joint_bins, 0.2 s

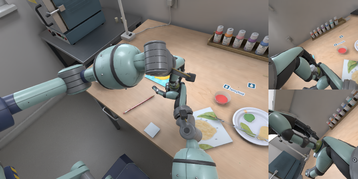R joints 25 16 -35 88 91 -19 27, 602 45 892, 5 100 1, 100 -5 1, 11, tips 15 8 124, 20 34 73, 6 33 72, -9 30 67. L joints 65 7 -60 91 24 -105 70, 600 -16 934, 1 -1 -100, -98 -22 -1, 16, tips 16 -31 124, 24 -60 126, 7 -65 125, -11 -43 56. Torso joints 358. Camera 296 -185 1354, 36 51 -78, 65 -74 -18

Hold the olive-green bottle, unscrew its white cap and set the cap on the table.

128 128 128 128 128 128 128 38 128 128 128 128 128 128 128 128 128 128 128 128 128 128 128 128 128 128 128 45 127 150 136 130 116 132 129 115 134 128 128 128 128
